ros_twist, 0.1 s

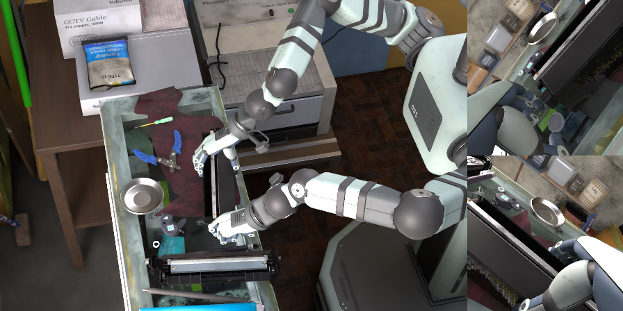R 610 -6 34, 4 24 -97, 99 -16 0, 65, tips 14 -1 105, 18 76 106, 4 77 106, -11 77 102. L 609 157 12, -3 -7 -100, -98 19 1, 23, tips 14 -15 91, 14 -64 91, 6 -37 62, -8 -34 56. Camera 828 1008 1500, -15 -58 -80, -98 21 2

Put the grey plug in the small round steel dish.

right_twist: {linear: {x: 0.000, y: 0.000, z: 0.000}, angular: {x: 0.00, y: 0.00, z: 0.00}}
right_gripper: {position: 0.050}
right_thumb: {thumb_x: 0.000, thumb_y: 0.000, thumb_z: 0.000}
right_index: {index_x: 0.000, index_y: 0.000, index_z: 0.000}
right_middle: {middle_x: 0.000, middle_y: 0.000, middle_z: 0.000}
right_ring: {ring_x: 0.000, ring_y: 0.000, ring_z: 0.000}
left_twist: {linear: {x: 0.003, y: -0.001, z: -0.035}, angular: {x: 0.00, y: 0.00, z: 0.00}}
left_gripper: {position: 0.023}
left_thumb: {thumb_x: 0.000, thumb_y: 0.000, thumb_z: 0.000}
left_index: {index_x: 0.000, index_y: 0.000, index_z: 0.000}
left_middle: {middle_x: 0.000, middle_y: 0.000, middle_z: 0.000}
left_ring: {ring_x: 0.000, ring_y: 0.000, ring_z: 0.000}
